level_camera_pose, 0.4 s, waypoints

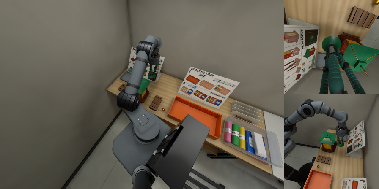R 98 665 708, 0 100 1, 48 1 -88, 25. Camera 883, 0 83 56, 100 0 0
R525666427500600501548501412025

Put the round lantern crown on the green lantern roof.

R513648417500600500548500412016
